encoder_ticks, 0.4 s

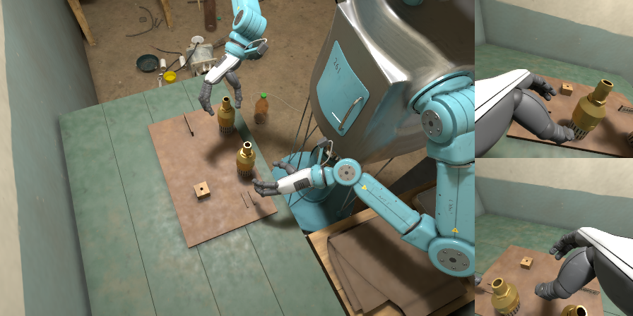R joints 72 46 -75 129 41 -61 96, 451 -44 1013, -2 57 -82, 100 4 0, 61, tips 15 9 124, 24 85 125, 6 84 125. L joints -3 49 -44 139 -26 -53 128, 367 129 894, 41 -70 -59, -86 -51 0, 70, tips 15 -4 125, 21 -90 126, 4 -90 125. Torso joints 321. Base. Camera 569 457 1664, -15 -45 -88, -96 26 3
2867,2572,1199,3514,2519,1349,3138,61,15,9,124,24,85,125,6,84,125,2011,2610,1543,3626,1751,1445,3501,70,15,-4,125,21,-90,126,4,-90,125,321,0,0,2048

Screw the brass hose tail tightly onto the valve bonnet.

done
